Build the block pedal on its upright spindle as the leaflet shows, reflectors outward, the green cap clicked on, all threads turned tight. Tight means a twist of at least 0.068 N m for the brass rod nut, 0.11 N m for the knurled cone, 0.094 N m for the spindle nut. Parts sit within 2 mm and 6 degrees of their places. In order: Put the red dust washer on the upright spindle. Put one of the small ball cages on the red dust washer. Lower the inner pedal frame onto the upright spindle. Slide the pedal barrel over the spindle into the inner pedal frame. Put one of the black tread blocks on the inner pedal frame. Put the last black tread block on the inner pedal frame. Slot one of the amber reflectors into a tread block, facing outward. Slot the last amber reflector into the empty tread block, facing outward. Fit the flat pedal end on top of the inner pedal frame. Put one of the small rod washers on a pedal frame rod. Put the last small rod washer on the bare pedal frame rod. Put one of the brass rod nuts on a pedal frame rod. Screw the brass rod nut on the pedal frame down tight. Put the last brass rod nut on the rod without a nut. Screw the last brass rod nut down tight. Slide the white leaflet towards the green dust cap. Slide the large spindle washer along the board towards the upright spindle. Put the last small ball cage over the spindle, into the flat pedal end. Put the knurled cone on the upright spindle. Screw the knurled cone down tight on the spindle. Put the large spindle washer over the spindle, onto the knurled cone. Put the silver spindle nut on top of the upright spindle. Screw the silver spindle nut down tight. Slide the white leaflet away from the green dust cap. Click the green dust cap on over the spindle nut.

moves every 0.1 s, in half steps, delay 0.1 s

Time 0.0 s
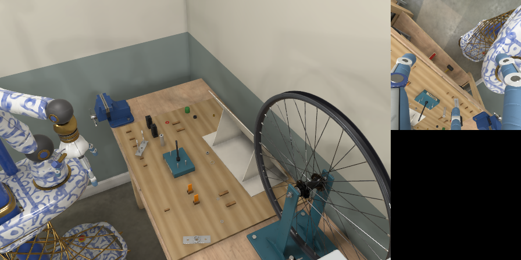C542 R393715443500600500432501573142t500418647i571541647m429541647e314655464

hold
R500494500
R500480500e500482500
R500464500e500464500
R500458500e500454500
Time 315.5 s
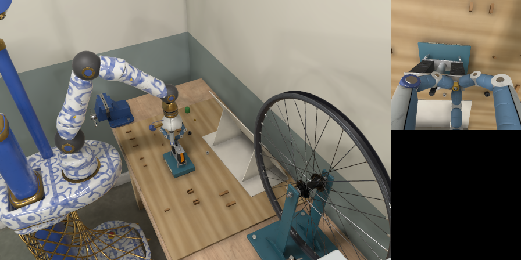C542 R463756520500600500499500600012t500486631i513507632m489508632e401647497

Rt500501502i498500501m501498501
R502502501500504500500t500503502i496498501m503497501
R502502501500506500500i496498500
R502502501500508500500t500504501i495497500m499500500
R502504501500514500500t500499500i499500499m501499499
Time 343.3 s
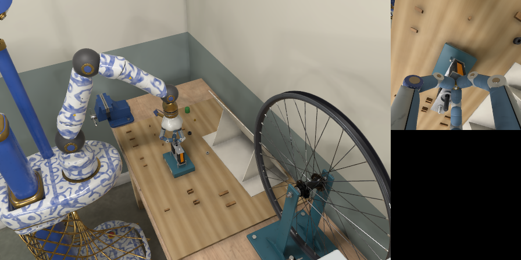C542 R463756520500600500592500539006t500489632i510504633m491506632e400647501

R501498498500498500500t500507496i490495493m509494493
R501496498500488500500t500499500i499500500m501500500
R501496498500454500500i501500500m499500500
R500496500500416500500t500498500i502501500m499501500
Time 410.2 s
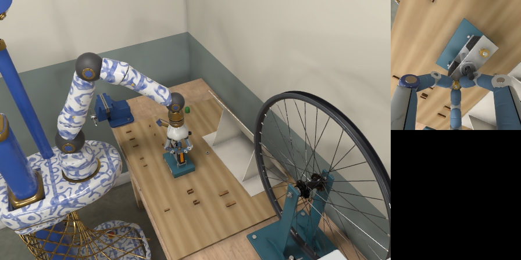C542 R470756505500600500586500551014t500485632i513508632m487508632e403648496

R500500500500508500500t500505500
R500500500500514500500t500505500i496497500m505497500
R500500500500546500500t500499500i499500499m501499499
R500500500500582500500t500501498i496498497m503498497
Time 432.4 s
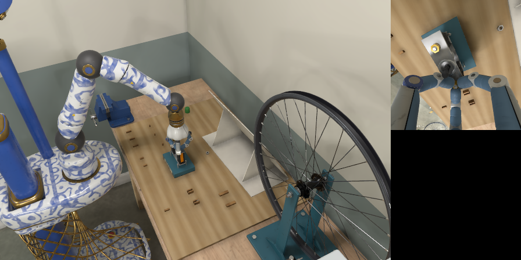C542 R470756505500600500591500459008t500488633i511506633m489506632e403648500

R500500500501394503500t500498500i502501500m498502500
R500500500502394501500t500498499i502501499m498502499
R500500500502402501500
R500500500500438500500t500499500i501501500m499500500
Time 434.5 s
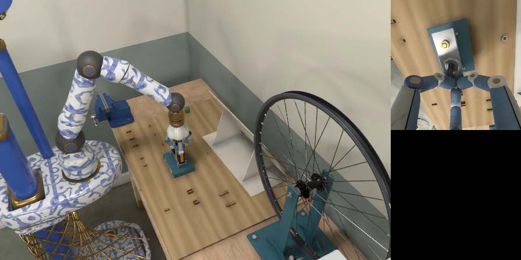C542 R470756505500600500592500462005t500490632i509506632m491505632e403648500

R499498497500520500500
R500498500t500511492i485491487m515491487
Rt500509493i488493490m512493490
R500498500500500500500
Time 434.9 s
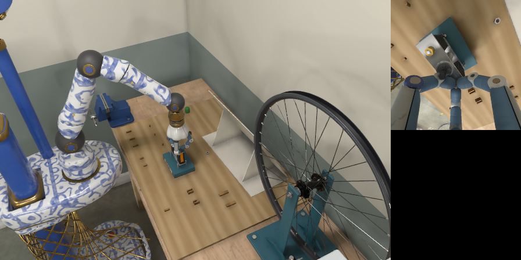C542 R470756505500600500580501440005t500490632i509505632m491505632e403648501

Rt500509494
Rt500507495i490494492m510494492
R500498500500498500500t500503498i496498497m504498497
R500498500500490500500t500499500i501500500m499500500
R498498499500456500500t500499500i501501500m499501500
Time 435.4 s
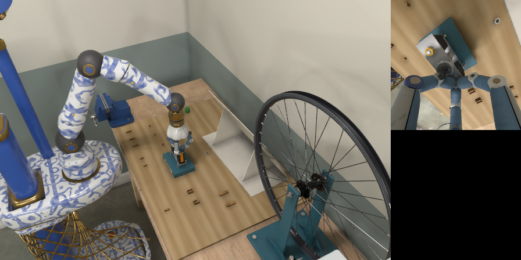C542 R470756505500600500580500440005t500490632i509506632m491505632e403648501

R498500499500418500500t500498500i502501500m499501500
R500500500500400500500t500498499m498501499
R500500500502396501500t500497499i502501499m498501499
R500500500502394501500i502500499
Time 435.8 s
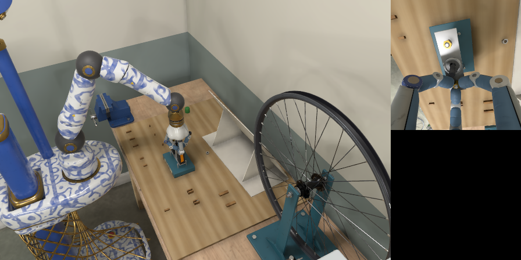C542 R470756505500600500599500485010t500487632i511507633m489506632e403648499

R500500500500398500500i501500500
R500500500500432500500t500499501m500501501
hold
R500500500500496500500i501500501
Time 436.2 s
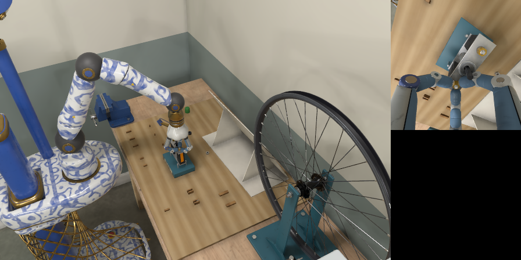C542 R470756505500600500587500550013t500485632i512508632m487507632e403648496

hold
Rt500502500i499499501m501499500
R500500500500502500500t500505500i497498500m504497500
R500500500500506500500i496497500
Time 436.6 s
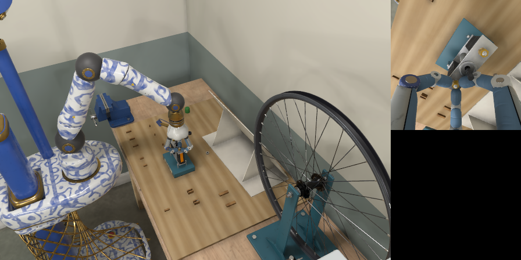C542 R470756505500600500586500551013t500486632i512507632m488507632e403648496

R498500499500508500500t500505500i496497500m504497500
R498500499500512500500t500500499i500499500m501500500
R500500500500542500500t500504496i494496495m507496494
R500500500500578500500t500509492i487492488m514492487
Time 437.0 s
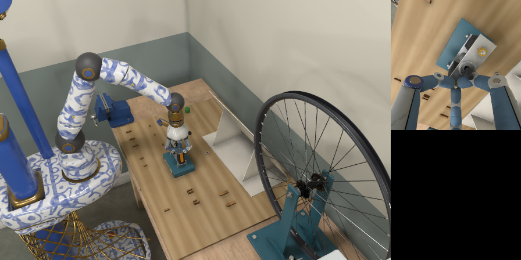C542 R470756505500600500589500546007t500489633i510506633m490506633e403648496

R500500500500598500500t500514490i482490483m518489483
R500498500500604500500t500513491i482491485m516489485
R500498500500604500500i483491485
R501498498498600499500
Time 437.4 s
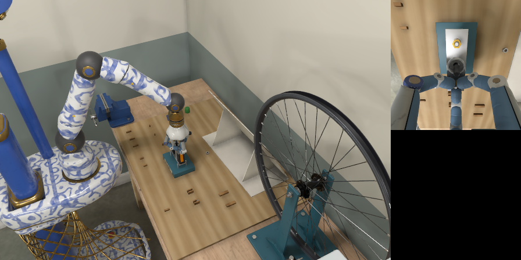C542 R470756505500600500599500484005t500490631i509505632m491506631e403648499

R501498498498566499500
R500498500500526500500
Rt500509494i486493489m513491489
hold
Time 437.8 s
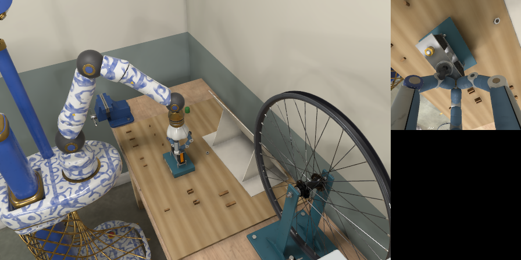C542 R470756505500600500580500440005t500490631i509505632m491506632e403648501

Rt500511492i484492486m515490487
Rt500512491i483491484m516489485
hold
R498496499
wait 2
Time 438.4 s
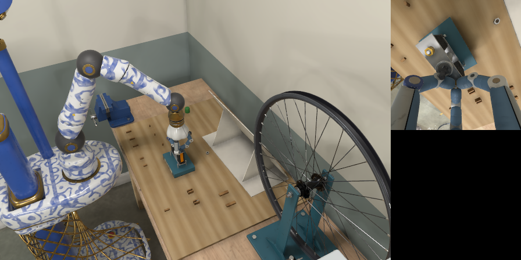C542 R470756505500600500580500440005t500490631i509505632m491506632e402648501

hold
R501498498500498500500t500510493i485493488m513491489
R501498498500488500500t500504498i494497496m506496496
R501496498500454500500t500499500i501500500m500501500
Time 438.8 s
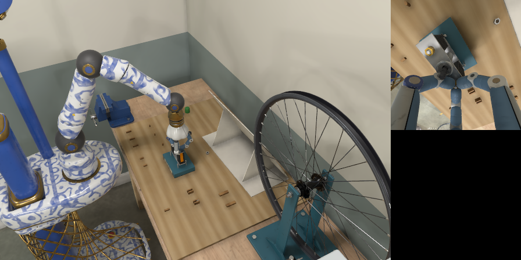C542 R470756505500600500581500441005t500490631i509505632m491506632e403648501

R498496499500416500500i501501500m499501500
R498498499500398500500t500498500i502501500m498501500
R500500500502394501500t500498499i502500499m498501499
R500500500501394503500t500498499
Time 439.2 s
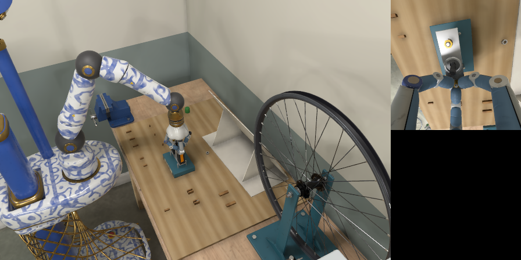C542 R470755505500600500599500487009t500488632i511507633m489506632e402648499

R500500500500402500500i501500499
R500500500500436500500t500499500i501501500m499501500
Rt500499501i501501501m499501501
hold
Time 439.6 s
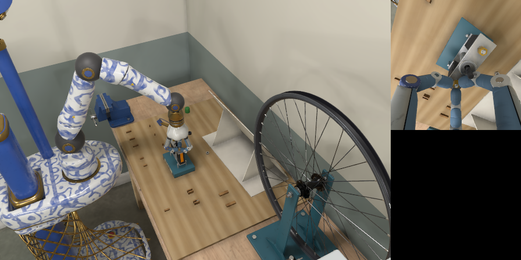C542 R470755505500600500586500551013t500486631i513507632m488507632e403648496

R500500500500500500500t500499501m499500501
hold
Rt500502500i498499500m502499500
R500500500500504500500t500505500i496498500m504498500
R499500502500506500500i496498500
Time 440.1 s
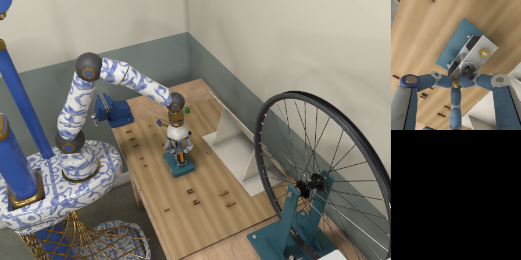C542 R470755505500600500586500551012t500486632i512507632m488507632e403648496

R499500502500508500500t500504500i496498500m504497500
R500500500500514500500t500501499i497498498m503498498
R500500500500546500500t500506495i490494492m510494492
R500500500500582500500t500511491i484491485m516491485
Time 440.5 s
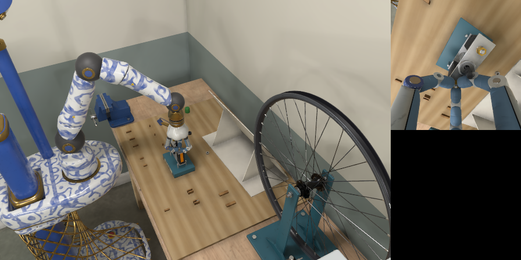C542 R470755505500600500591500542007t500489633i510505633m490506633e403648496

R500500500500600500500t500513490i482491484m517490484
R500500500498602499500
R500500500498604499500
R498500499500598500500t500509494i486494489m512491489
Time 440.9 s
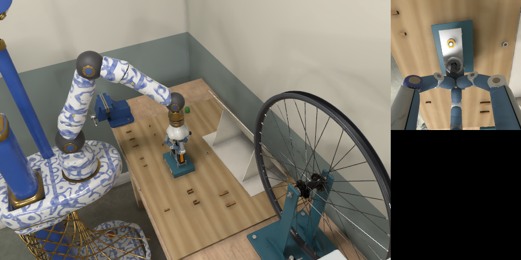C542 R470756505500600500596500473006t500490632i510504632m491506632e403648499

R500498500500562500500t500508494i486495490m511491490
R500498500500524500500
Rt500509493i484495488m511489489
Rt500511492i482495486m513488487
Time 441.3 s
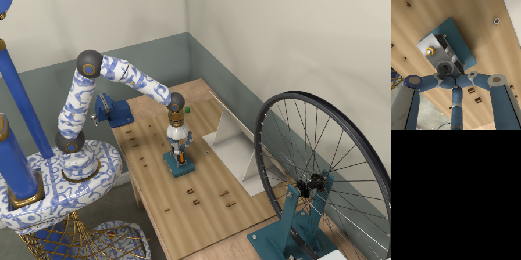C542 R470756505500600500580500439006t500489632i511503632m492508632e402648501

Rt500509494i486495490m511491490
R500500500500496500500t500503498i495498497m504496497
R500500500500488500500t500499500i501500500m499500500
R500500500500454500500t500498500i501501500m499501500
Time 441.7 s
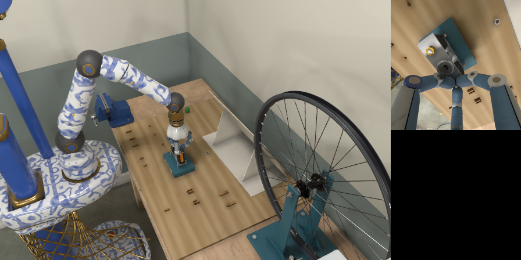C542 R470756505500600500582500443007t500489632i512503633m492508632e402648501

R500500500500416500500t500497500i502501500m498501500
R500500500500398500500t500497500i502502500m498501500
R500500500500394500500m498501500
R500500500500394500500m498501500
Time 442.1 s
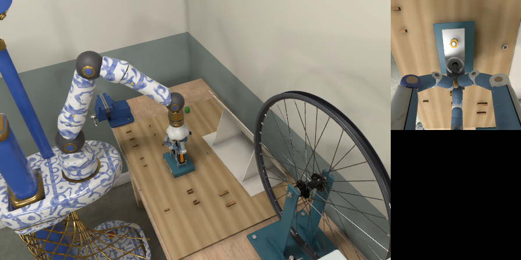C542 R470756505500600500600500507013t500486632i514505633m490509632e403648498

R500500500502402501500i500501500m498500500
R500498500499438502500i500501500m498499500
R500500500499476502500i500501500
R499500502500496500500i500501500
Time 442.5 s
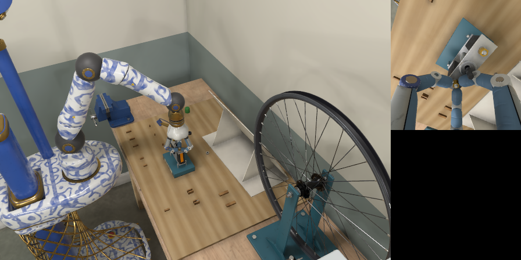C542 R470755505500600500586500551014t500485632i514506633m488509632e403648496

hold
hold
R501500498500504500500t500502500i498500500m502498500
R501500498500506500500t500504500i496499500m504497500
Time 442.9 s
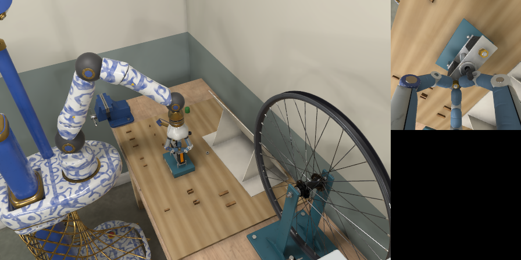C542 R470755505500600500586500551014t500485632i513507632m487508632e403648496

R500500500500508500500t500504501i496498500
R500500500500514500500t500504501i496498500m504497500
R498500499500546500500t500501499i497498498m503498498
R500500500500582500500t500507494i490494492m511493491
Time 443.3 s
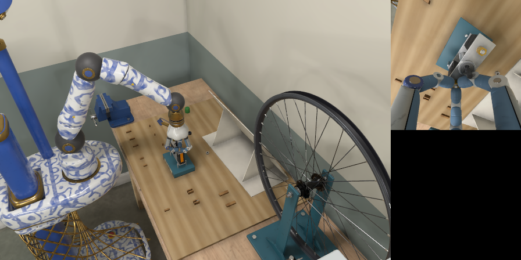C542 R470755505500600500591500542008t500489633i511506633m490506634e403648496

R500502500500600500500t500512490i483491485m517490484
R500500500498602499500t500513490i482491484m517489483
R500500500498604499500t500512491i482493485m516489485
R500500500500596500500m514488485
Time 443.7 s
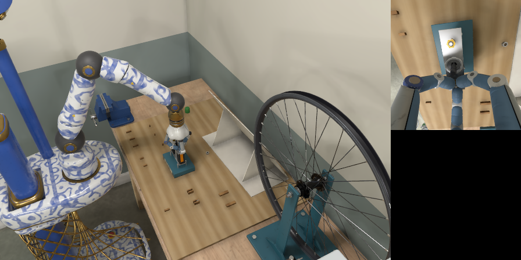C542 R470756505500600500596500473006t500490631i511503632m493507632e403648499

R500500500500562500500t500508494i485497490m510489490
R500500500500524500500i484498489
Rt500510492i482497487m511486488
Ri481497486m511485487
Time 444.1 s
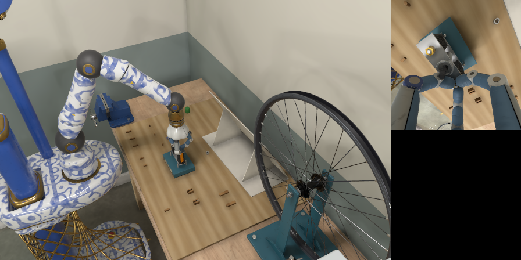C542 R470756505500600500580500440007t500489632i512502632m493509632e403648501

Ri481498486
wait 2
R500500500500500500500t500511492i480499486m511484487
Rt500508494i486496490m510490490
Rt500503498i494500497m503495497
Rt500499500i501500500m499500500
Rt500498500i501501500m499501500
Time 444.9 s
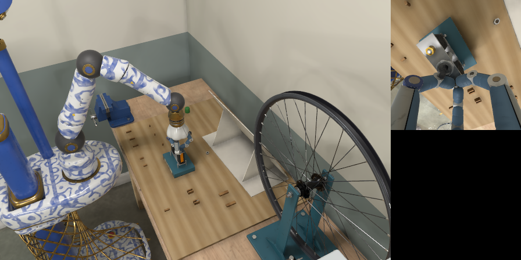C542 R470756505500600500580500440007t500489632i512502632m493509632e403648501

Rt500497500i502501500m498501500
Rt500497500i502502500m497501500
Rt500494500i505504500m494502500
Rt500489501i508508500m489504500
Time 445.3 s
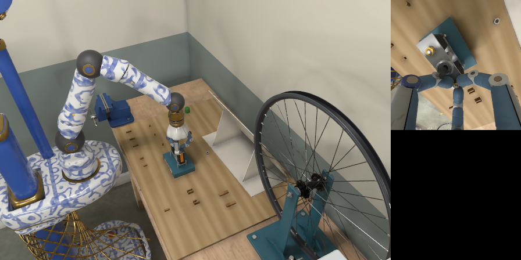C542 R470756505500600500580500440012t500486632i514503632m491510632e403648501

Rt500485501i512510500m485506500
Rt500485502i512510502m485506502
Rt500486503
Rt500488502m494502501
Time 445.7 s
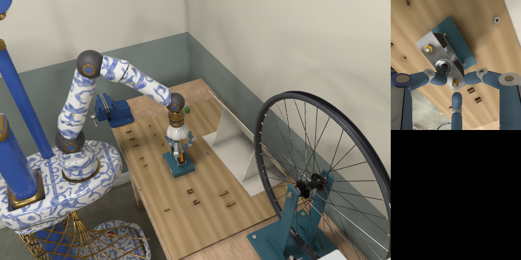C542 R470756504500600500580500440042t500472632i526514633m475516633e403648501

Rt500491502
hold
R501498503
R501488503t500499501
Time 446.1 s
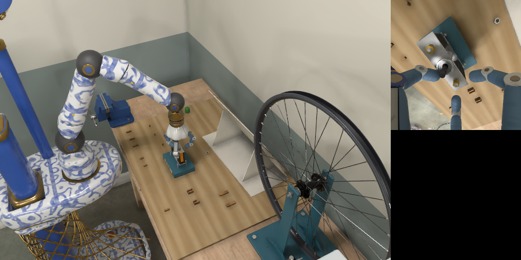C542 R470755505500600500580500440053t500463634i528516634m472517633e402648501

R502478501t500500501
R502470501t500502500
R500466500t500504499
R500466500t500504499
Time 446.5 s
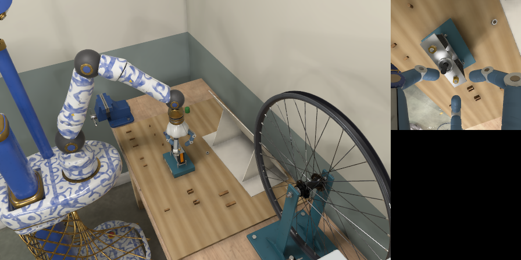C542 R470752505500600500580500440053t500462635i529516634m472517633e401647500

R500468500
R500472500t500502500
R500476500
R500486500
